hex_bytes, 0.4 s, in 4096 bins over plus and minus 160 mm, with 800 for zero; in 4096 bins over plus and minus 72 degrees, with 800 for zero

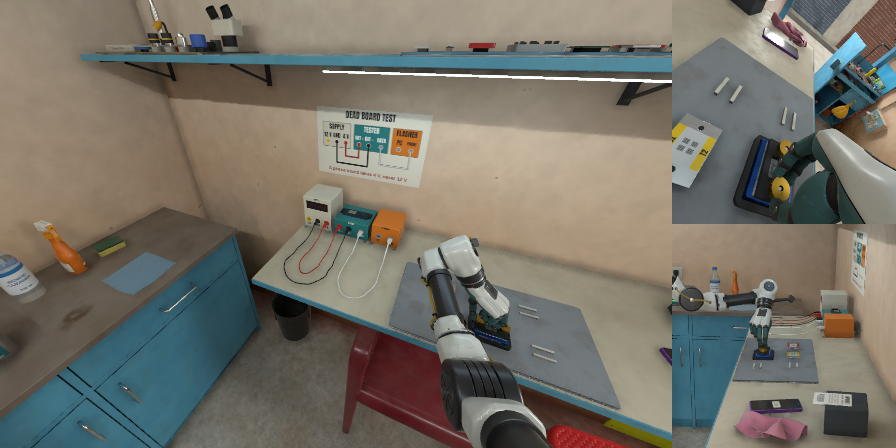R 394 603 423, 0 100 0, 82 0 -57, 18, tips 12 30 124, 23 63 125, 6 63 125, -10 43 56, -22 42 51. Base. Camera 653, 0 57 82, 100 0 0

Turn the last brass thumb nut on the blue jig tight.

7F77E58028028017EFF3F7A174C83381183E817802846828800800800800800800800800800
